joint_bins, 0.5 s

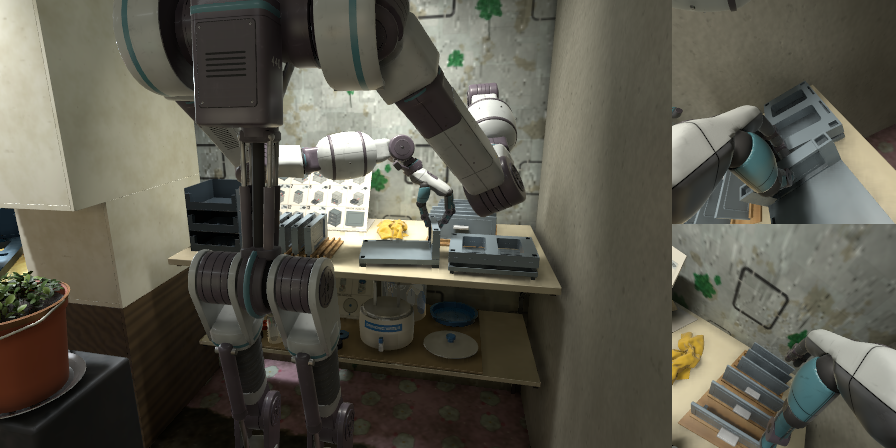R joints 38 30 -5 92 29 -84 5, 760 -402 1018, 0 0 -100, 100 0 0, 119, tips 21 -14 152, 30 130 154, 6 130 155. L joints 56 4 -71 80 61 -61 -21, 555 -299 870, -2 1 -100, -8 100 1, 15, tips 21 -39 152, 29 -75 153, 6 -74 154. Torso joints 569. Base. Camera -856 -376 1253, 93 26 -27, 26 -96 -3

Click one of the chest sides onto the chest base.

128 128 128 127 128 128 128 255 128 128 128 128 128 128 128 128 128 127 127 128 126 128 129 126 1 133 117 123 128 134 125 128 130 127 128 128 128 128
